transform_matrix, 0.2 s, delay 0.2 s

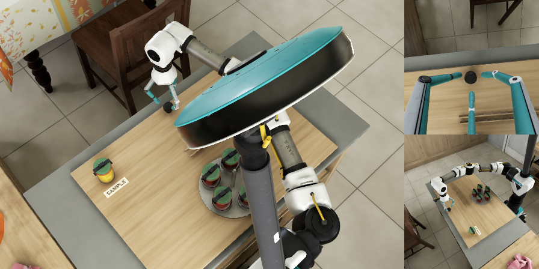R 791 -230 77, -1 0 -100, -59 -80 1, 56, tips 0 -34 200, 30 17 200, -30 18 200. Base. Camera 34 276 1461, 36 -32 -88, -67 -74 0
matrix: 0.804 -0.595 -0.011 0.791 -0.595 -0.804 0.001 -0.230 -0.009 0.005 -1.000 0.077; gripper: 0.056; thumb: 0.000 -0.034 0.200; index: 0.030 0.017 0.200; middle: -0.030 0.018 0.200
base: 0.000 0.000 0.000

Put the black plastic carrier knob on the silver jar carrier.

matrix: 0.805 -0.594 -0.005 0.792 -0.594 -0.805 -0.001 -0.228 -0.003 0.004 -1.000 0.069; gripper: 0.052; thumb: 0.000 -0.032 0.199; index: 0.027 0.015 0.199; middle: -0.027 0.016 0.199
